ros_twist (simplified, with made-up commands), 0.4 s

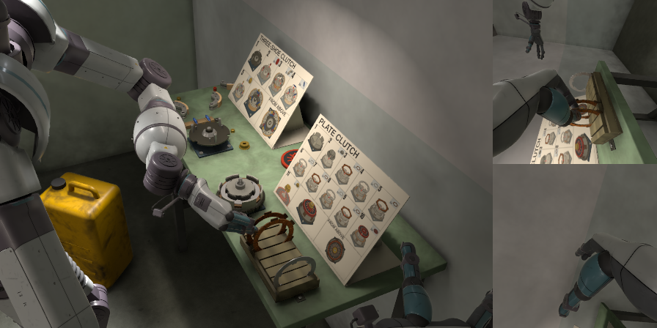R 700 -599 1232, 66 74 11, 74 -62 -24, 119, tips 21 -14 152, 30 130 154, 6 130 155. L 510 -134 945, 80 2 -60, -21 94 -26, 0, tips 21 -46 154, 24 -70 155, 9 -54 92. Camera 264 -1004 1827, 21 77 -61, 96 -26 0

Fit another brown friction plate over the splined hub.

right_twist: {linear: {x: 0.000, y: 0.000, z: 0.000}, angular: {x: 0.00, y: 0.00, z: 0.00}}
right_gripper: {position: 0.119}
right_thumb: {thumb_x: 0.000, thumb_y: 0.000, thumb_z: 0.000}
right_index: {index_x: 0.000, index_y: 0.000, index_z: 0.000}
right_middle: {middle_x: 0.000, middle_y: 0.000, middle_z: 0.000}
left_twist: {linear: {x: 0.000, y: 0.000, z: 0.000}, angular: {x: 0.00, y: 0.00, z: 0.00}}
left_gripper: {position: 0.000}
left_thumb: {thumb_x: 0.004, thumb_y: -0.045, thumb_z: -0.018}
left_index: {index_x: 0.007, index_y: 0.045, index_z: -0.018}
left_middle: {middle_x: 0.000, middle_y: 0.000, middle_z: -0.010}
